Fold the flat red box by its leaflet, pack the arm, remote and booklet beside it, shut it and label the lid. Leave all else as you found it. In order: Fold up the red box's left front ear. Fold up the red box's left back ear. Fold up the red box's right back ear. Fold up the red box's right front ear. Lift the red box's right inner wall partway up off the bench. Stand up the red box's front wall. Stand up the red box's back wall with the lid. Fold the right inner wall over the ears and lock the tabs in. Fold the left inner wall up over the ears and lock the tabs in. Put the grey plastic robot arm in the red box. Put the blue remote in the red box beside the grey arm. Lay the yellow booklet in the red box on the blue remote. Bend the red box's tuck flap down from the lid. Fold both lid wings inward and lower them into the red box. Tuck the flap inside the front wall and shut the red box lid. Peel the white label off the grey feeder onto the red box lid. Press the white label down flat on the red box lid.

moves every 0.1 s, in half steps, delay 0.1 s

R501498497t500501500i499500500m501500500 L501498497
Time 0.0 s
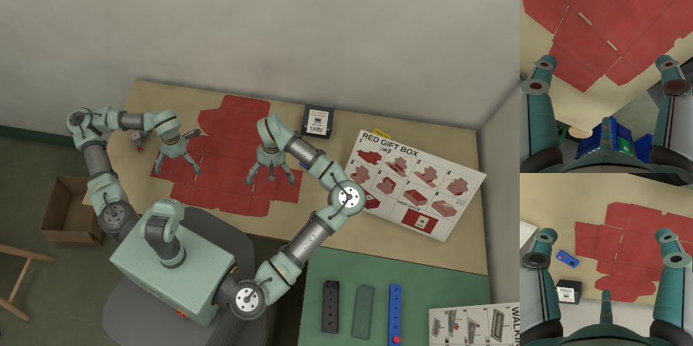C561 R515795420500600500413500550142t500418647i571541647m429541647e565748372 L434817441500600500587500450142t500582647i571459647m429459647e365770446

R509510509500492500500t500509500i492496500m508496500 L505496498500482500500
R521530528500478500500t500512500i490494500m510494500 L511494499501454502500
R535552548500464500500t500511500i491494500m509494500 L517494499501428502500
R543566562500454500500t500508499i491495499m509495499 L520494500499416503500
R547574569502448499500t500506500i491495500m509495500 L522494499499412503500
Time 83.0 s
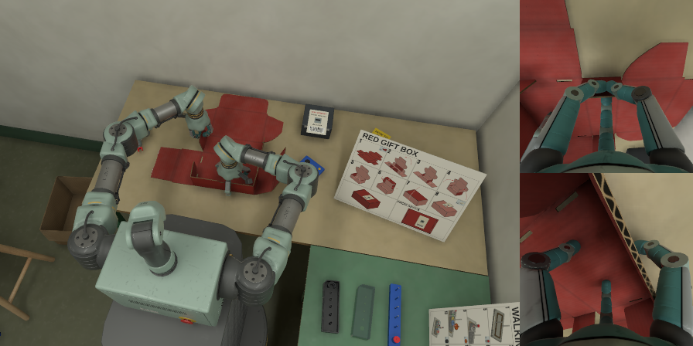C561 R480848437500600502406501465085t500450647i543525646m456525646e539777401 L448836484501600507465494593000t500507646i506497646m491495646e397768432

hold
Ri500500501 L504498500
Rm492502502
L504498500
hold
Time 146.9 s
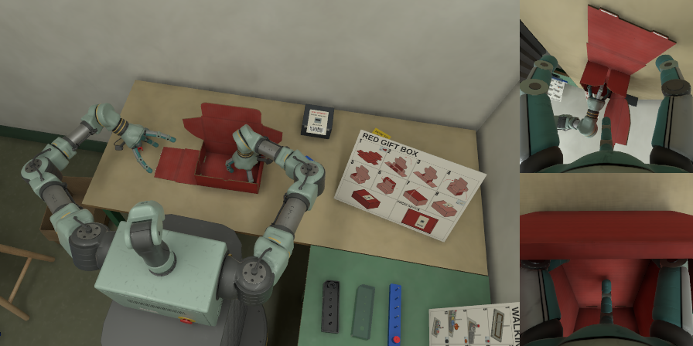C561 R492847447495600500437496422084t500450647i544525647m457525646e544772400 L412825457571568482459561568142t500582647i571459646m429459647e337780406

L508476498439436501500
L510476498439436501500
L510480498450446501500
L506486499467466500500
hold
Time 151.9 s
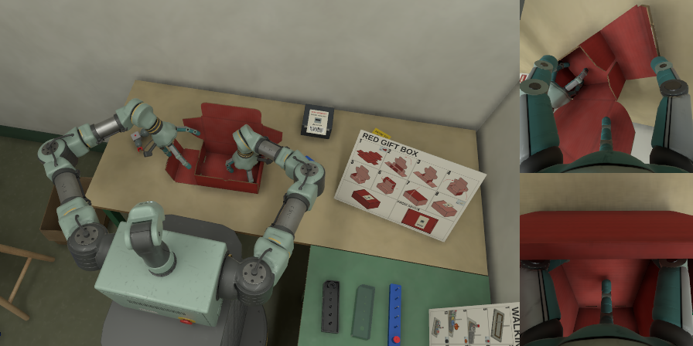C561 R492847447495600499438496422084t500450647i543525647m457525646e544772400 L436817453551586492415552513142t500577649i571459646m429459647e348772416

L397482514493500457500t500504499
L398524513493500457500t500504499
L414558513493500457500t500503499
L441574510495498460500
L466578507495498465500
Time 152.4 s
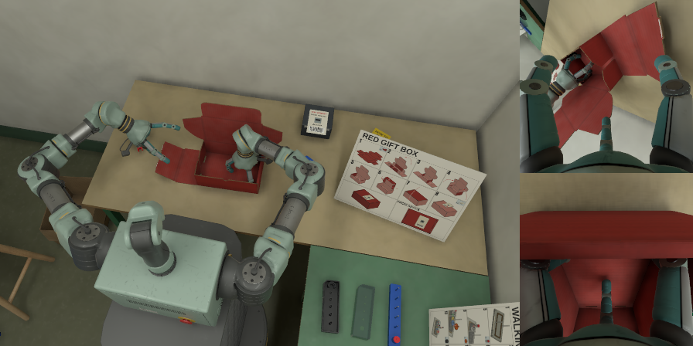C561 R492847447495600499437496422084t500450647i543525647m457525646e544772400 L419817456573568489433573510142t500581647i571459646m429459647e336778405

L487566501496500473500
L504550500498500481500
L523530496499500487500
L537514494498500492500
L549504493
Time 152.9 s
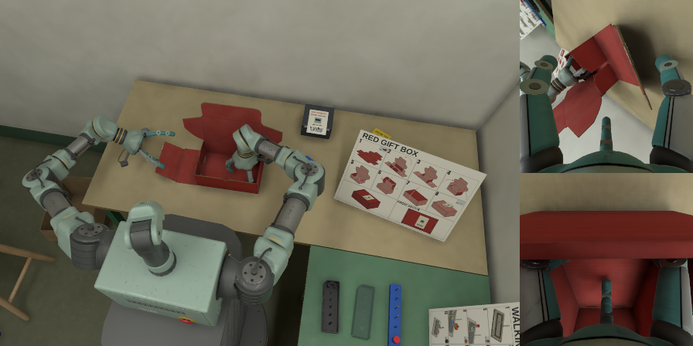C561 R492847447495600499437496422084t500450647i543525647m457525646e544772400 L416830456585552488449585508142t500582647i571459646m429459647e336788401

L561500490
L566500490
L565498488
L559482490501500502500
L551458492501500506500
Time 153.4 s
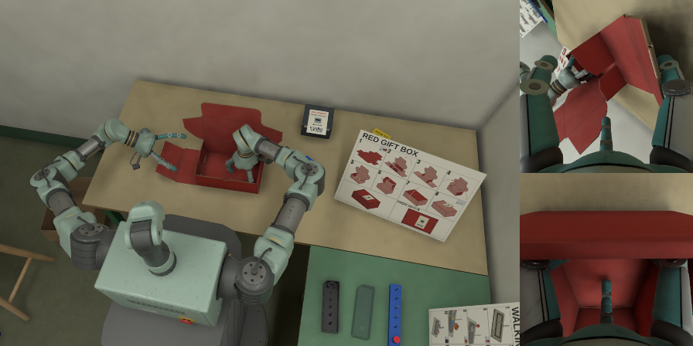C561 R492847447495600499437496422084t500450647i543525647m457525646e544772400 L427831454585550487450586508142t500582647i571459646m429459647e340791403

L548434494501500506500
L545422493
L553422491t500496501
L561426490t500495502
L572436489t500494502
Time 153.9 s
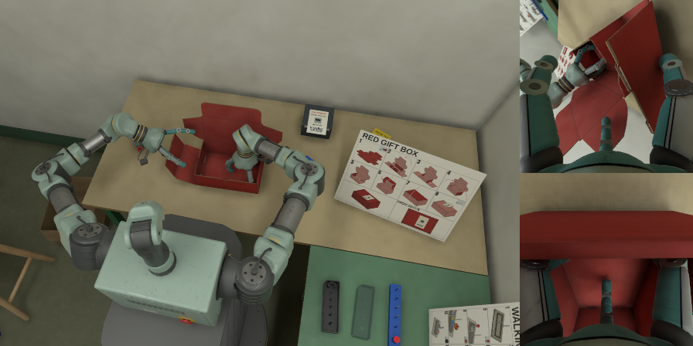C561 R492847447495600499437496422084t500450647i543525647m457525646e544772400 L438817453584554488447584508142t500585645i571459646m429459647e343785408

L578446488
L580460488t500495502
L574472488
L566482490
L555492490
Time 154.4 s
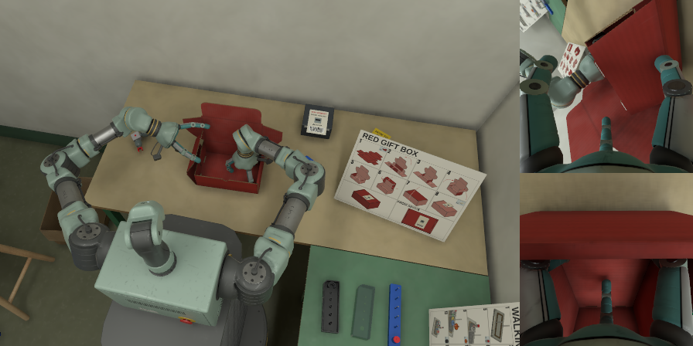C561 R492847447495600499437496422084t500450647i543525647m457525646e544772400 L452808451584553487447585508142t500581647i571459646m429459647e349784414

L541496492
L526498495t500499500
L496500500t500499500
L469502503
L441504510500500500500
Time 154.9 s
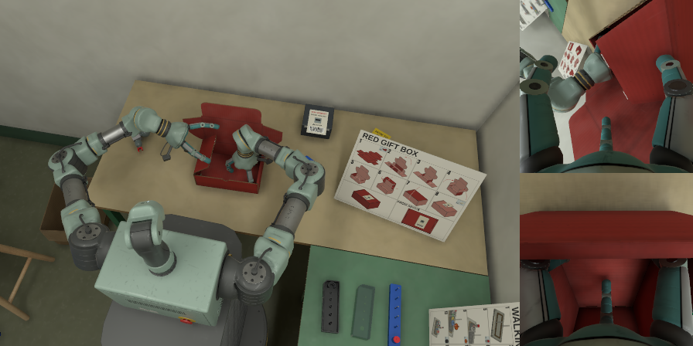C561 R492847447495600499437496422084t500450647i543525647m457525646e544772400 L459807450583554487447584508142t500582646i571459646m429459647e353784416

L424504511
L416508514502500505500
L414512513501500511500t500501500
L422514512502500514500
L434512510502500514500t500502500
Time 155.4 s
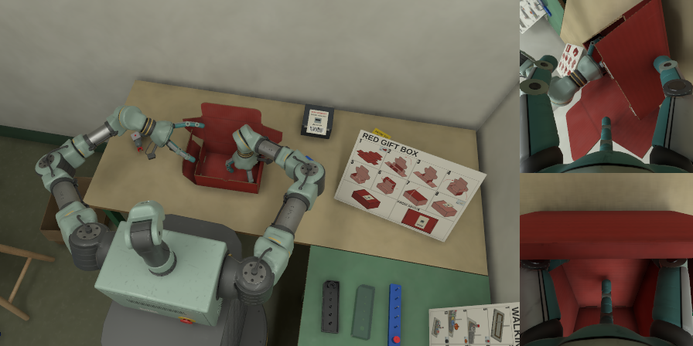C561 R492847447495600499437496422084t500450647i543525647m457525646e544772400 L442809452582557488444582509142t500581647i571459646m429459647e343781410

L457508507501500513500
hold
hold
hold
hold
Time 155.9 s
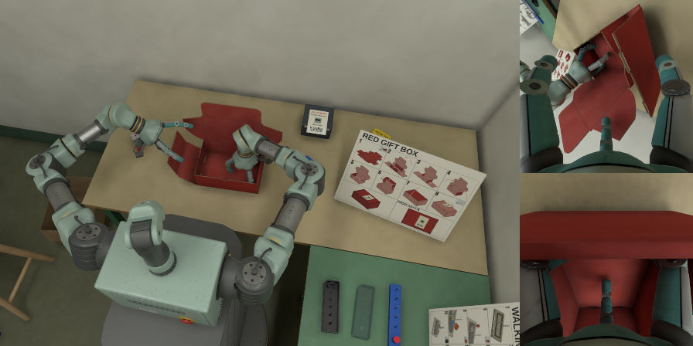C561 R492847447495600499437496422084t500450647i543525647m457525646e544772400 L434811453578562488439579509142t500582647i571459646m429459647e341779409

L491496504521522502500
L478492510540544506500
L469488514556562507500
L467486515559566508500
L468488512561568508500
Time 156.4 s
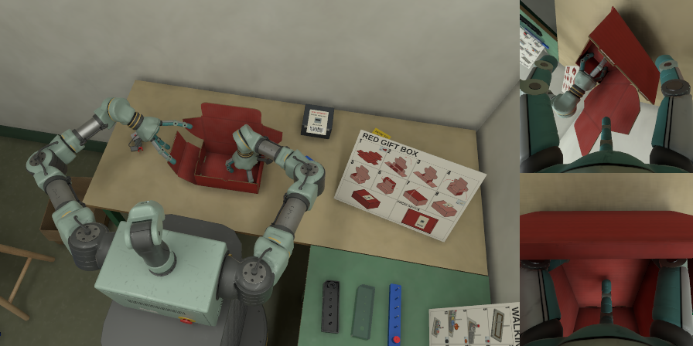C561 R492847447495600499437496422084t500450647i543525647m457525646e544772400 L430810455573567484443571541142t500582647i571459646m429459647e342776411

L466488513561568509500
L468488512561568509500
L466486513560568510500
L468486512560568510500
L468488512561568509500
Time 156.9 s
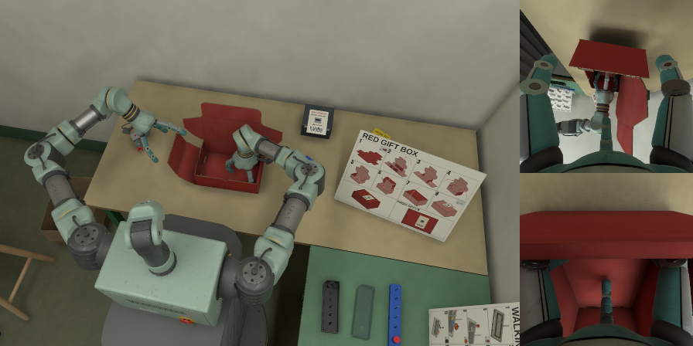C561 R492847447495600499437496422084t500450647i543525647m457525646e544772400 L422808458560578484473539588142t500582647i571459646m429459647e343769413

L468488512561568509500
L467490510557564509500
L477492508540546506500
hold
hold
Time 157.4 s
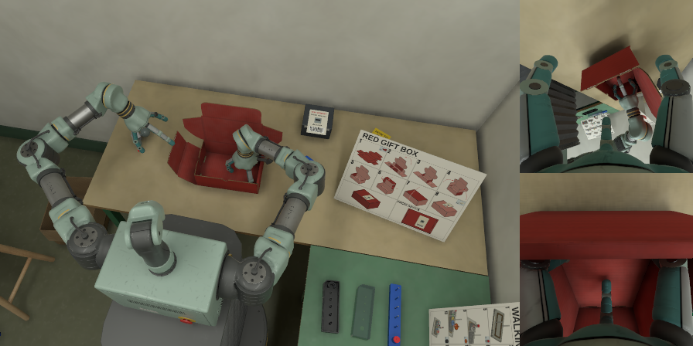C561 R492847447495600499437496422084t500450647i543525647m457525646e544772400 L415806460550586492514501599142t500582647i571459646m429459647e341763412

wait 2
Lt500502498i496502501m502501500
Lt500485505i486508505m514508505
L502498499t500479507i486508505m514508505
Lt500479506i485508504m515509504
Lt500475503i485509503m515509503
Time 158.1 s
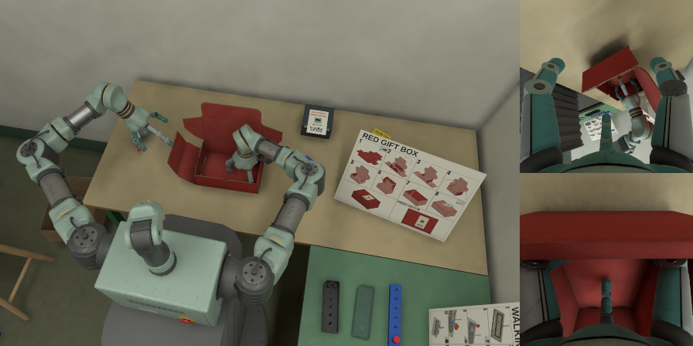C561 R492847447495600499437496422084t500450647i543525647m457525646e544772400 L415806460549587492515500599125t500571651i561465650m439464650e341763412

Lt500472500i485509502m515509502
Lt500472498i485509501m515509501
Lt500473495i485509500m514508500
Lt500474492i485508499m511506499
Lt500475490i485508498m508505499
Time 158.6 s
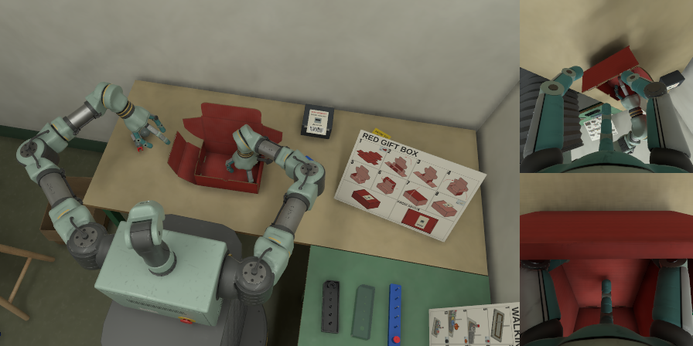C561 R492847447495600499437496422084t500450647i543525647m457525646e544772400 L415806460550587492515500599059t500526650i537479653m462478653e340763412

Lt500476487i489507497m506503498
Lt500478485i492505497m505503498
Lt500480483i494504497m504502498
Lt500483483i495503497m504502498
L502512499t500486484i496502497m504502497
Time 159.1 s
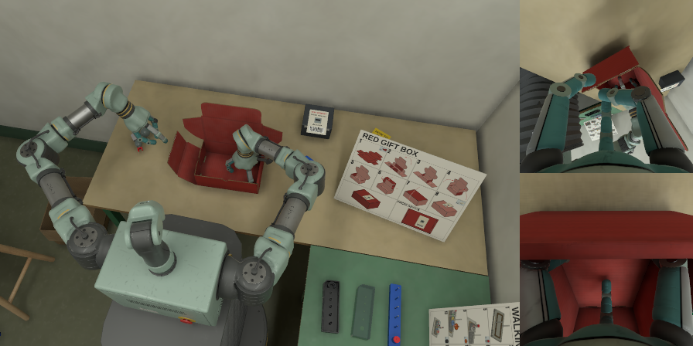C561 R492847447495600499437496422084t500450647i543525647m457525646e544772400 L415806460550587492515500599029t500492631i523487649m471483651e340763412

L504538498t500488481m504502497
L505562498499500498500t500490488m504502497
L508578498500500496500t500495492
L523572496498500492500t500498494
L545560493499500489500t500500497
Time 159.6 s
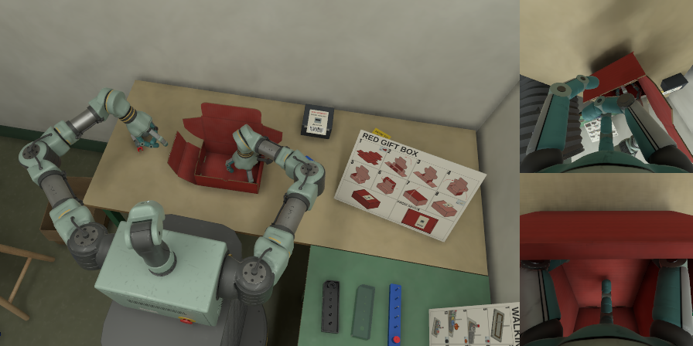C561 R492847447495600499437496422084t500450647i543525647m457525646e544772400 L416815460550586492515500599034t500473609i518489646m477486647e340767412

L568540489498500486500t500500496
L584522486498500481500t500500496
L591508487497500479500m500501501
L593502486499500483500t500500496
L593500486499500489500
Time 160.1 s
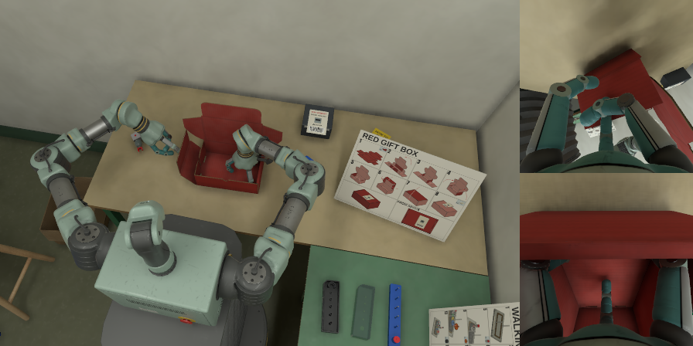C561 R492847447495600499437496422084t500450647i543525647m457525646e544772400 L429823458560580491515500599034t500473602i519489646m477486646e345776413

L594500485m499501500
L584510486500500504500m498500500
L565522488502500519500m498499500
L541530494503498531500t500499501m498498500
L525528497508498541500t500499502m500497500
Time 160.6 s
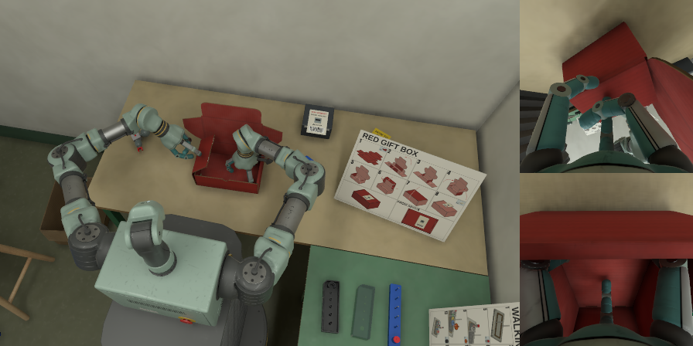C561 R492847447495600499437496422084t500450647i543525647m457525646e544772400 L447825455561579490515500599034t500473599i519489646m476488647e355780419

L516526497507500545500t500499502m500496500
L512522497508500547500t500499502m501497501
L510522498506500548500m502497502
L508522498506500548500t500500501m503498502
L507520497506500548500m505500501
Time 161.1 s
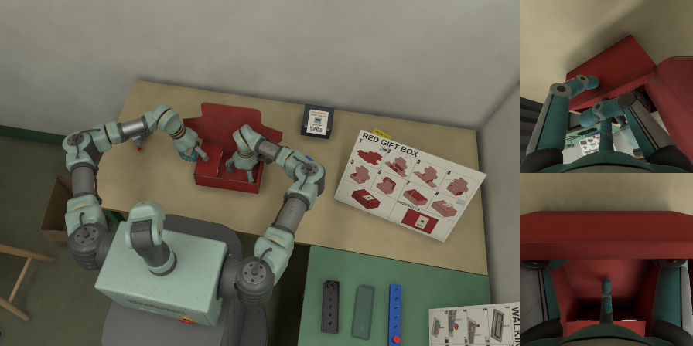C561 R492847447495600499437496422084t500450647i543525647m457525646e544772400 L450830455534594495515500599037t500471602i519489646m475485647e368772426

L507520497508500547500m505503500
L505514498508500541500i498501500m505506498
Lm504507497
Li499500500m502506497
Lm500504497
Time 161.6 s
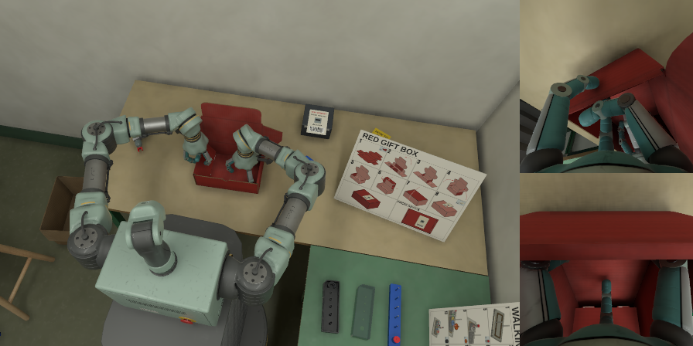C561 R492847447495600499438496422084t500450647i543525647m457525646e544772400 L450834454505600499515500599034t500472603i518490646m478488647e382765431

Lm500501497
Lm501497498
Lm504495499
Lm506492501
L500500500i494504501m503494502
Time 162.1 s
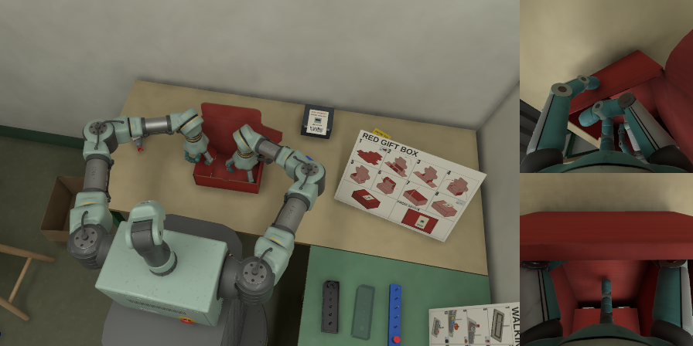C561 R492847447495600499437496422084t500450647i543525647m457525646e544772400 L450834455504600499515500599035t500472603i518489646m475488645e383765431

Lm507502502
Li493504500m505505502
Li491505498m504507501
Li490506496m503508501
Lm504508501
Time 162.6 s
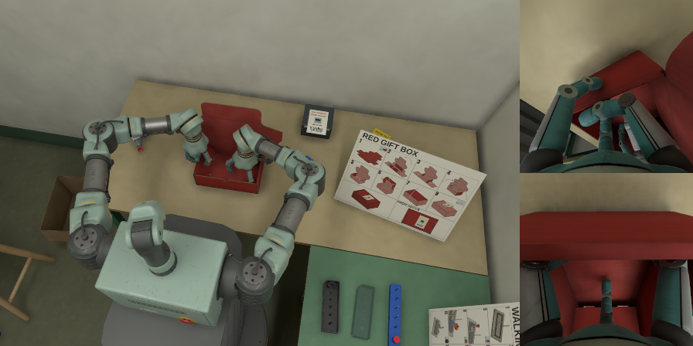C561 R492847447495600499437496422084t500450647i543525647m457525646e544772400 L450834455504600499515500599031t500472602i513493648m478487649e383765431

Lm505506501
Lm508504499
Lm508502499
hold
hold
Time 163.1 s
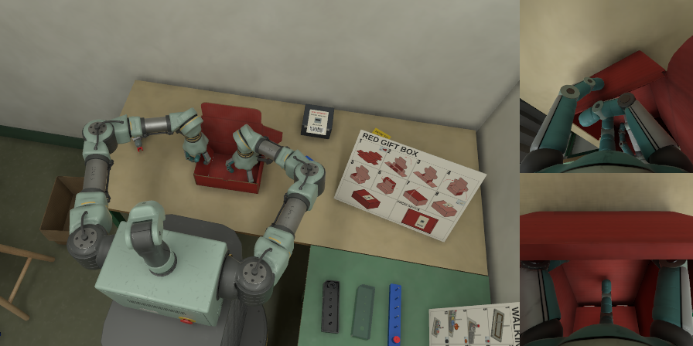C561 R492847447495600499437496422084t500449647i543525647m457525646e544772400 L450834454504600499515500599027t500472602i512494648m479492651e383765431

Li491504496m508500497
Li487506494m516505494
hold
Lm514505495
Li487505494m513503496
Li487504494
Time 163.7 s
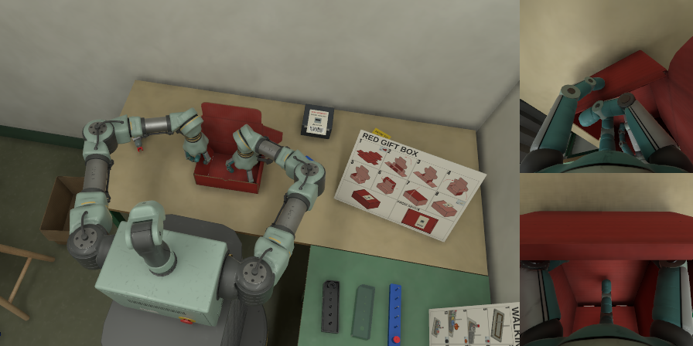C561 R492847447495600499437496422084t500449647i543525647m457525646e544772400 L450834455504600499515500599025t500472602i512495648m480493651e383765431

hold
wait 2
L503504501501500493500
L503508501500500485500
L501514502499500483500
L501518502498500486500
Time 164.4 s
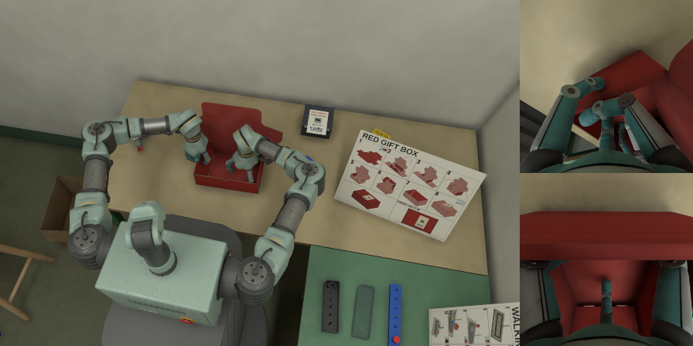C561 R492847447495600500437496422084t500449647i543525647m457525646e544772400 L450835455507600499515500599025t500472603i512496648m481493651e381766430

L503522501498500490500
L504526500
L504528500501500502500
L504532500502500508500t500501504
L505534498501502513500t500503509
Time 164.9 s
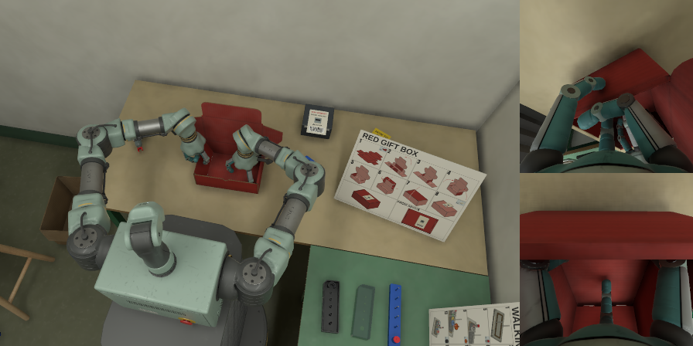C561 R492847447495600500437496422084t500448647i543524647m457525646e544772400 L450836455514599498514500599025t500471598i512496647m482492650e378769429

L505536498501500513500t500505513
L505536498502500514500t500508516
L505536498501500513500
L505534498503500512500
L505534498502502508500t500502506
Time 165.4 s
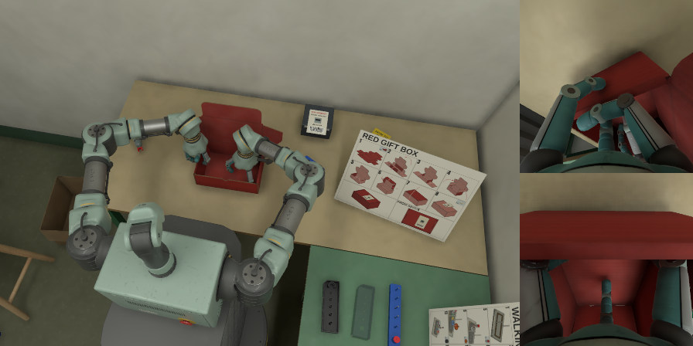C561 R492847447495600500437496422084t500448647i543524647m457525646e544772400 L450836455506600499514500599023t500470597i511496647m486492650e383767431

Lt500503511m508503497
Lt500506512m508503496
L502522495501500502500m509503496
L502514495m510503495
L503506497501500502500t500507515m510503495
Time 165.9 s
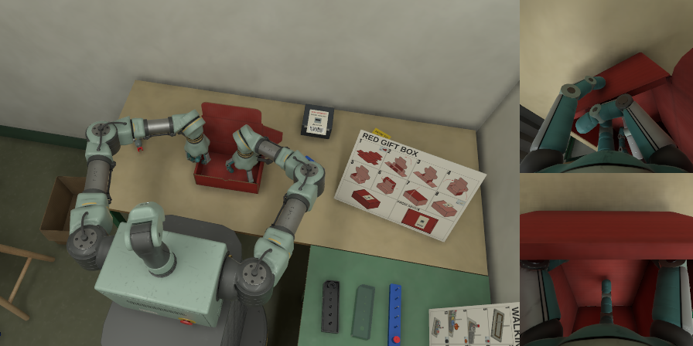C561 R492847447495600500437496422084t500448647i543524647m457525646e544772400 L450837455502600500515500599018t500471595i512498647m492495647e385766431

L503500497500500504500
hold
L504504498
hold
hold
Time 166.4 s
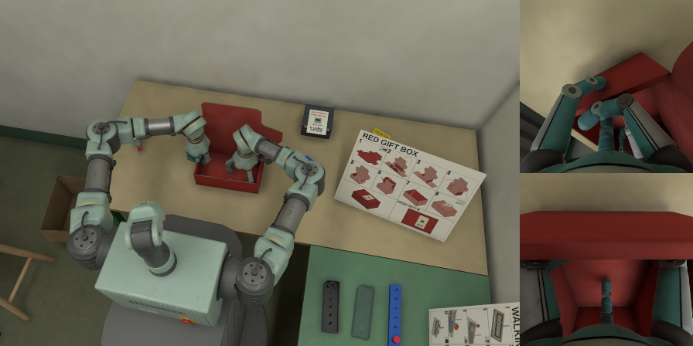C561 R492847447495600499437496422084t500449647i543524647m457525646e544772400 L450836455500600500515500599017t500472599i512498648m491496647e385765431

Lt500502499i487499494m507502495
Lt500503500i486499494m510502494
Lt500504501m512503493
Lt500505502m515503492
Lt500504504
Lt500502505m516502492
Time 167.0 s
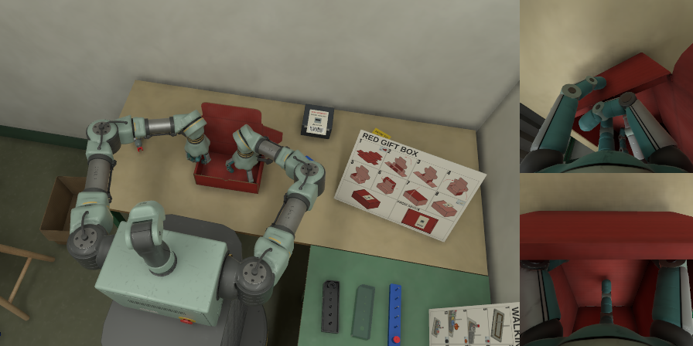C561 R492847447495600499437496422084t500449647i543524647m457525646e544772400 L450836455500600500515500599015t500475595i512498647m491496646e385765431

hold
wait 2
L502508499501500506500
L502514499502500510500
L502518499501500513500
L502524499t500498505m506503497
